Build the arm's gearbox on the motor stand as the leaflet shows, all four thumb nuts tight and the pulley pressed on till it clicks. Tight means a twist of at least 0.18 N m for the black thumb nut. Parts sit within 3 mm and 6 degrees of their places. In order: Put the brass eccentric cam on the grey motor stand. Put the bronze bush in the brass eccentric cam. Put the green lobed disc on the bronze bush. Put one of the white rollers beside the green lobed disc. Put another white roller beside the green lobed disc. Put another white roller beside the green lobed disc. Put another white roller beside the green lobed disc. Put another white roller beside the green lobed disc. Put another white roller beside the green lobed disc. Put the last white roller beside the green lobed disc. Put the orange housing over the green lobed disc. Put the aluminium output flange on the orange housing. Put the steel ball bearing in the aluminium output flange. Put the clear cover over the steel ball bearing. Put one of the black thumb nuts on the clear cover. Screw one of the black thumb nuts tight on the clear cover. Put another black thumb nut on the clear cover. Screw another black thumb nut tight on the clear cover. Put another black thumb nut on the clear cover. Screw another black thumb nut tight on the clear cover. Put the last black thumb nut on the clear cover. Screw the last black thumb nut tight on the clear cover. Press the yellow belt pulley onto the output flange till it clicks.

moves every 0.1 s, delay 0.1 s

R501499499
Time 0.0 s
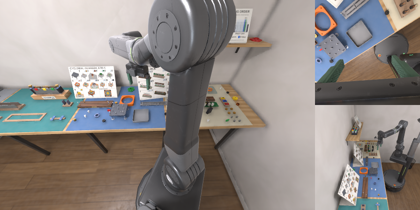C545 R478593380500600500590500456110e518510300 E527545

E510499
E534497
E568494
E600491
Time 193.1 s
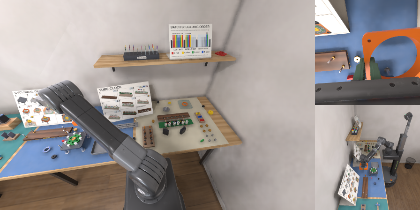C541 R348652378500600500599500514010e415559323 E491541

R499482475
R498490468
R498496466
R498499465
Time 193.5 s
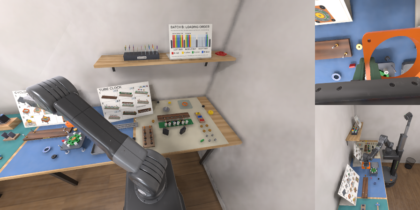C541 R347647367500600501599500514010e417554317 E491541

R498499465
R498498464
R498498464
R498499465
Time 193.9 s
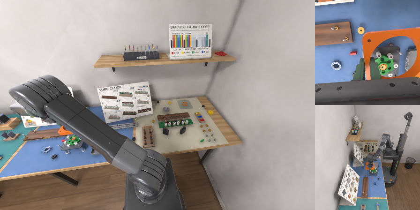C541 R345647350500600501599500514010e418548307 E491541

R498500467
R499504474
R501508482
R502510491
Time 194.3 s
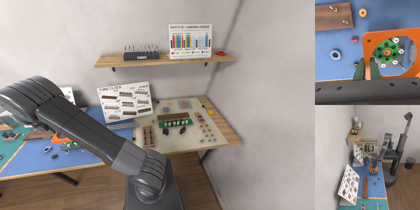C541 R345649339500600501599500514010e417546302 E491541

R502509497
R501505500
R501501500
hold
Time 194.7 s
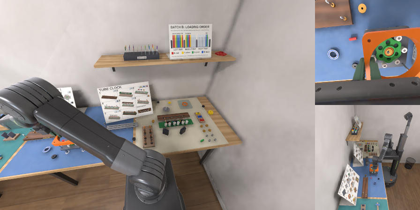C541 R345656346500600500599500514010e417551309 E491541

hold
R501500500
R501501500
R500503500
R500504500
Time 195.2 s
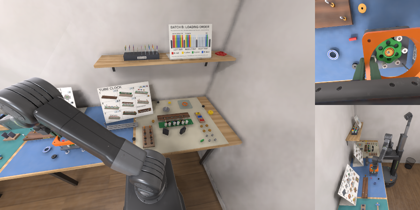C541 R345653338500600500599500514010e416547302 E491541

R501504500500499500500
R501503500
R502502500
R502501500
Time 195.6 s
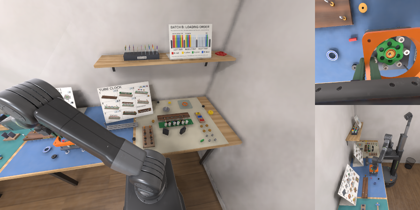C541 R345659347500600500599500515010e416552310 E491541

hold
R501500500
hold
hold
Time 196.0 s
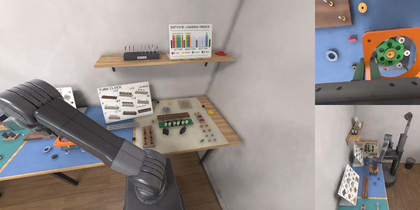C541 R345656338500600500599500515010e415548302 E491541

hold
hold
R501499500500501500500
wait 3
R501500499
R501501499
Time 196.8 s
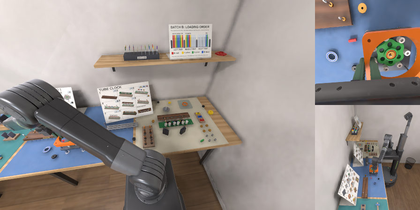C541 R345656339500600500599500514010e415549302 E491541

R501502500
R501501500
R501501500
R501502500
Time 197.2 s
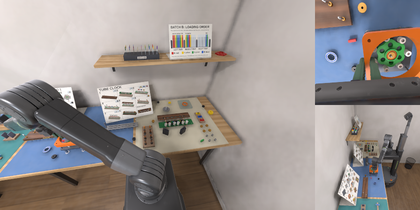C541 R345661347500600500599500514010e415553310 E491541

R501502500
R501502500
R501503499
R501504499
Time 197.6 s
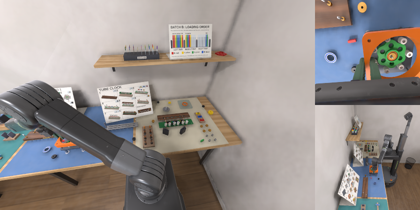C541 R344659339500600500599500514010e414550302 E491541

R501505499
R501507499
R501499500
hold
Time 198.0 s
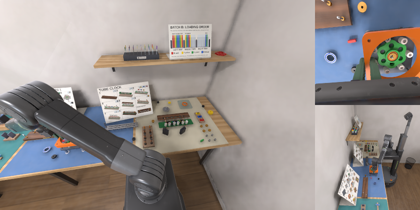C541 R344659339500600500599500514010e413550303 E491541

hold
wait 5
R502499499
hold
hold
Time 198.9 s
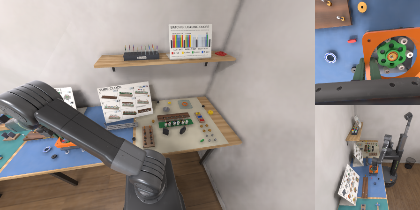C541 R345659339500600500599500514010e414550302 E491541

R501500500
R501502500
R501502500
R501502500
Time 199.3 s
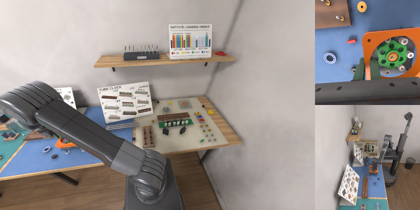C541 R345660339500600500599500514010e414550302 E491541

R501502499
R501502499
R501502499
R501502500
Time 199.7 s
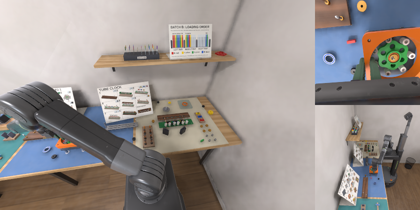C541 R345665347500600500599500514010e413555310 E491541

R501502500
R501502500
R501502499
R501502499
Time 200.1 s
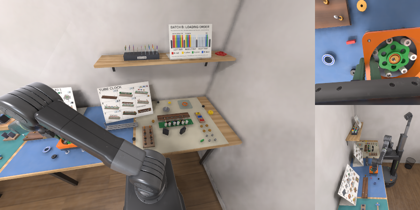C541 R344662339500600500599500514010e413552303 E491541

R501502500
R501502500
R501502500
R501502499
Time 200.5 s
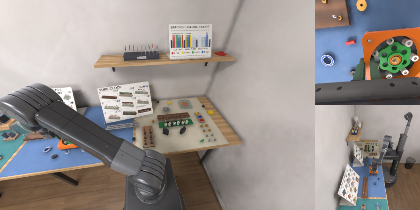C541 R345664339500600500599500514010e412552303 E491541

R501502499
R501502499
R502502500
R502502500
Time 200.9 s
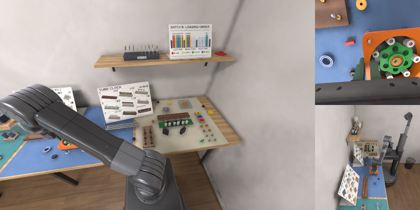C541 R345669347500600500599500514010e412557311 E491541

R501502500
R500502499
hold
hold
R501499500
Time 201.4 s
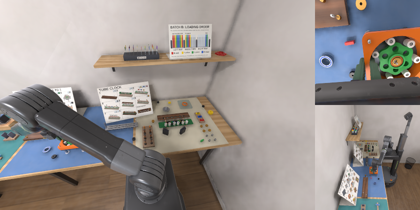C541 R344666339500600500599500514010e411553303 E491541

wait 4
R501499499500500500514
R501499499500500500507
hold
hold
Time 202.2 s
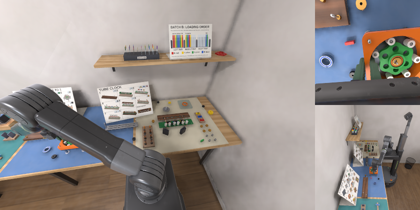C541 R345666338500600500599500514011e412553303 E491541

hold
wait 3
R501496500
R501492500
R501485500
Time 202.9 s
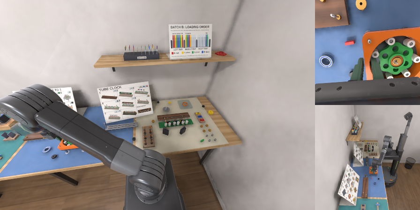C541 R345665339500600500599500514017e412552303 E491541

R501479500
R501477500
R501477499
R501481499
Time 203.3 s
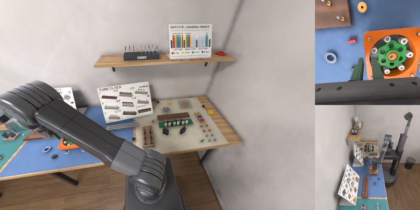C541 R345656339500600500599500514017e415548302 E491541

R501487499
hold
hold
R501499499
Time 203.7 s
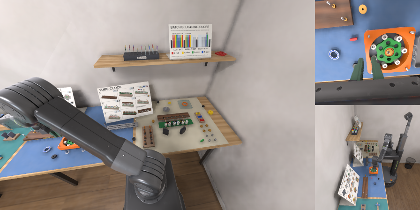C541 R344652339500600500599500514017e416547302 E491541

hold
R502498500500500500525
R506495501
R511490501
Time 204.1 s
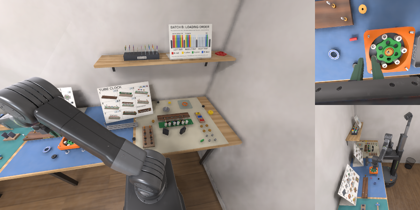C541 R345651339500600500599500514017e417546302 E491541

R518486502
R525484504
R535487507
R543492509500499500500
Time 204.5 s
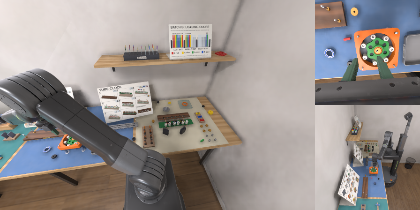C541 R356649349500600500599500514042e426542309 E491541

R546496511500498500500
R546498512
R545499512500499500500
R544499511500499500500
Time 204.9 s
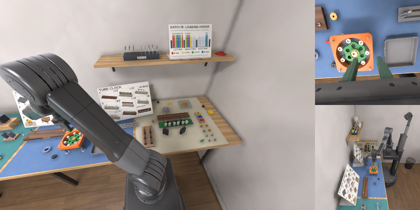C541 R375644346499600500599501517042e437530303 E491541

R545499511500499499500
R547500511500498499500
R546500512
R545499512500499500500
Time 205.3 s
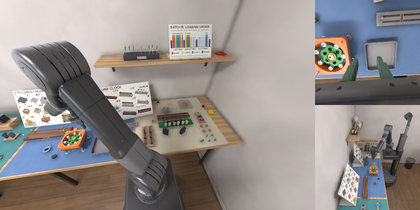C541 R395644351499600500598501519042e448524305 E491541

R544498512500499500500
R545498511500499500500
R546498512500498499500
R546498513
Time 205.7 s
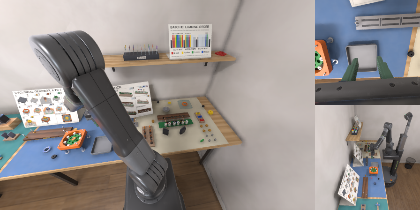C541 R415644356499600500598501521042e458520306 E491541

R545498513500499500500
R545498512500499500500
R544499511501498499500
R544499511
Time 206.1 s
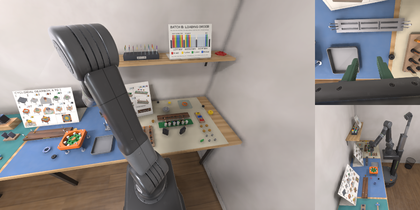C541 R434643362499600500597501523042e467517307 E491541

R545500512500499500500
R545500513500499500500
R545499512
R545499511500498499500
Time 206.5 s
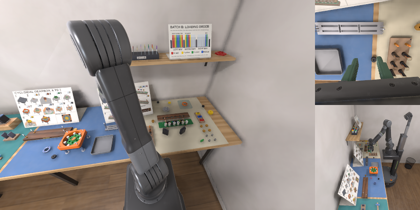C541 R453643368499600500597501525042e474516309 E491541

R546499511
R547499511
R546499510501499499500
R545499510501498499500
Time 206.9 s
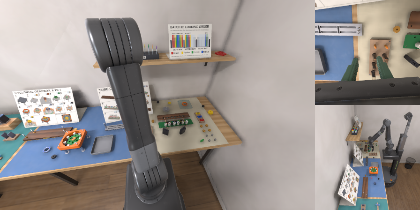C541 R474643372499600500596501527042e482515311 E491541

R544499512
R544500514500499500500
R545500514500498499500
R545500515500498499500
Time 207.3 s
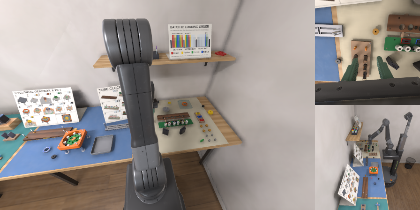C541 R493643378499600500596501529042e488516315 E491541

R542502517
R539504521500499499500
R535507527500498499500
R530509533501497499500
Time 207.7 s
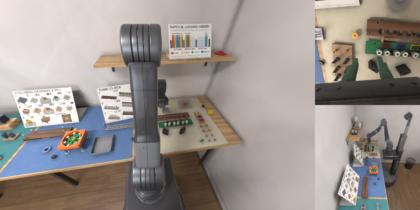C541 R510645388499600499595501532042e494520325 E491541

R523511537
R516513539500498500500
R511515541500497500500
R508516541
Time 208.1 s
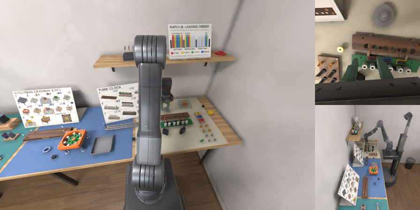C541 R518650403499600499594501535042e497526337 E491541

R507516541501498500500
R507515541501498500500
R507512535501498499500
R506510528501498499500
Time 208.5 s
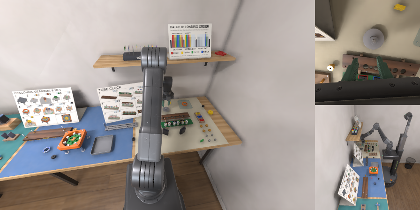C541 R522658423499600499592501538042e500540354 E491541

R504507520
R502505514500499500500
R501502507
R500501501
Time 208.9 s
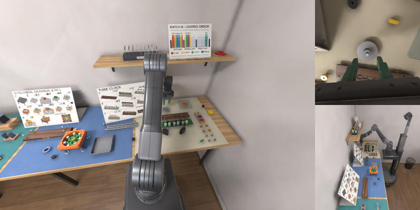C541 R523660429500600499592501540042e501545359 E491541

hold
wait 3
R499499499
R498499499
hold
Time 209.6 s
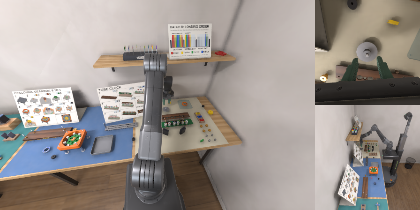C541 R523661429500600499592501540042e500545359 E491541

hold
hold
R500502498
R500506498
R500511497
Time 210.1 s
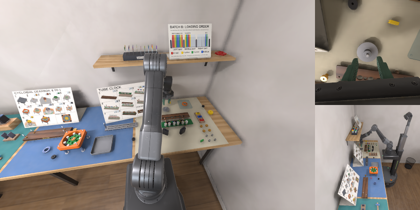C541 R523661429500600500592500540042e501546360 E491541

R499514497
R499517497
R500520497
R500518498
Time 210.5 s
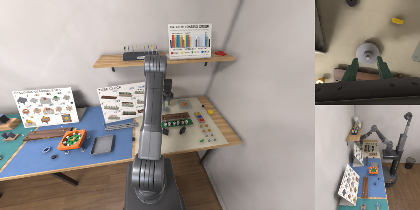C541 R522667428500600499592501540042e501548362 E491541

R499515499
R499510499
R500507499
R500504499
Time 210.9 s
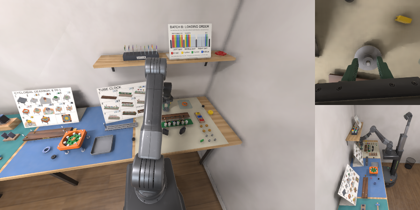C541 R522675428500600499592501540042e501552365 E491541

hold
hold
hold
R500499499501500500460
R500499499500500500460
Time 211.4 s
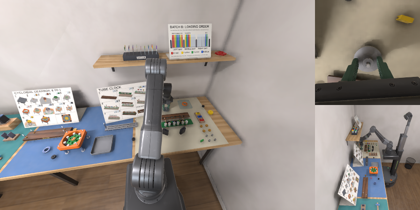C541 R523676428500600500592501540042e501552365 E491541

R500499499500500500460
hold
R500499499500500500463
hold
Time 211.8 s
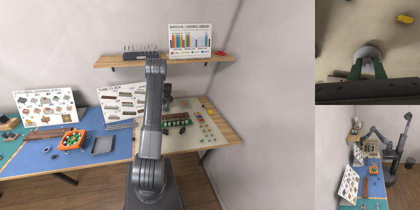C541 R523676428500600500592501540024e501552365 E491541

hold
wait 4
R499492499
R499484498
R500476498
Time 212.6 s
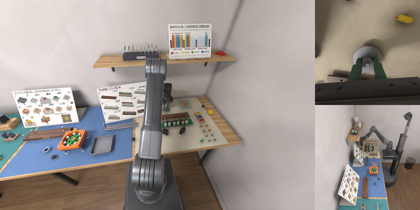C541 R523674428500600500592501540024e501550363 E491541

R500470497
R499462495
R498458490500501500500
R495462480500502500500
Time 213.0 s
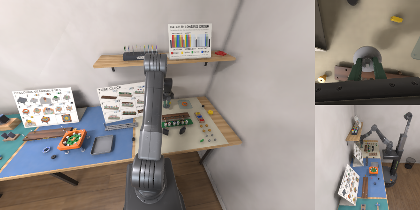C541 R523662427500600500592501540024e501544358 E491541

R492469471500502500500
R490478463500503500500
R488485459500503500500
R487488457500503500500
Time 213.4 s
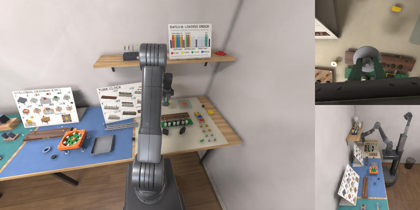C541 R519648413500600500593500536024e498530342 E491541

R486489456499504500500
R486490456499504500500
R484491458500503500500
R479492461500503500500
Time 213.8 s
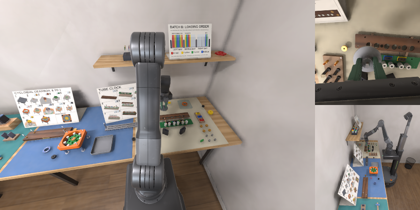C541 R513643395500600500595500531024e495521327 E491541

R473492465499504501500
R466494471499504501500
R461497477500504500500
R458498482500504500500
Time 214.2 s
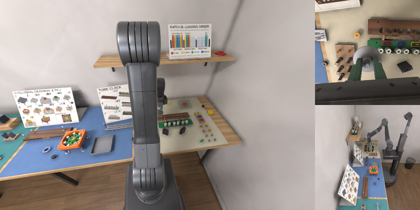C541 R500641381500600500597500525024e490516315 E491541

R456498486500504501500
R456499487500504501500
R456501487500503500500
R456500488500503500500
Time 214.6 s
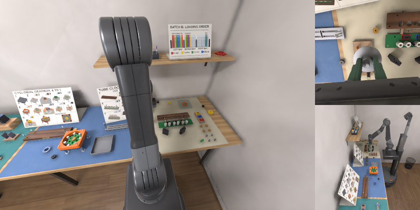C541 R481641374500600500598500519024e484515310 E491541

R456499488500504501500
R456499489500504501500
R456499489500504501500
R456500489499504501500
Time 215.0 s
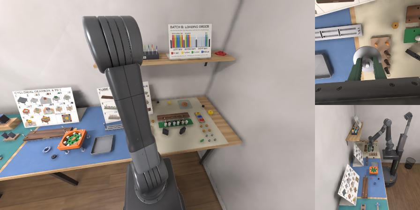C541 R462641369500600501599500513024e478515307 E491541

R456500488499503501500
R456500488500503501500
R456500488500504501500
R456499488500504501500
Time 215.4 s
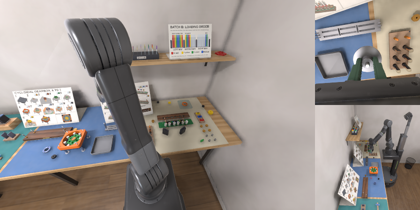C541 R443641364500600500600500508024e471516306 E491541

R456499488500504500500
R456499488500504500500
R456498488500503501500
R457498487500503501500
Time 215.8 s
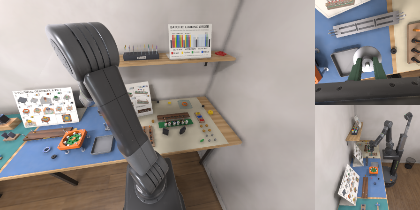C541 R423641359500600500600500502024e462518305 E491541

R458498486500504501500
R457499487500504501500
R457499488500504501500
R457499489499504500500
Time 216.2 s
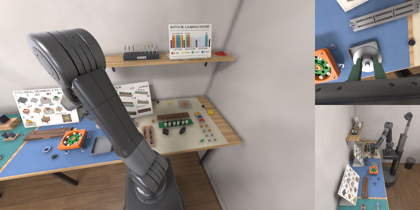C541 R404640353500600501600500496024e453521304 E491541

R457498489499503500500
R457499488500503501500
R458499487500504501500
R458499487500504501500
